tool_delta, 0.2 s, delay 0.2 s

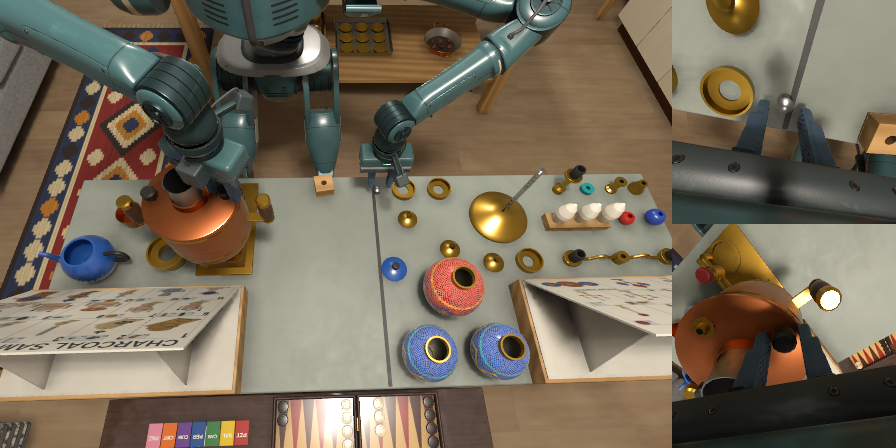R -172 506 305, 0 100 1, 92 0 -39, 31. L 124 725 464, 1 100 -1, -100 1 -3, 31. Base. Camera 770, 2 90 44, 100 -2 0

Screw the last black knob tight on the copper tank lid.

R500501500500500390500 L500500500 B500500500
